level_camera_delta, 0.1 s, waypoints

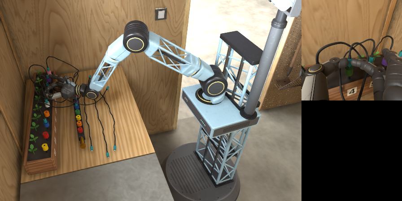R -589 1038 1269, -99 8 9, 9 2 100, 4, tips 0 -20 160, 30 96 176, 0 7 163, -30 95 176. Base. Camera 2073, 1 66 75, 100 -2 0

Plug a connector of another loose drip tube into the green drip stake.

R501494498500501503496t500528480i500500500m500460462r500500500 B500500500
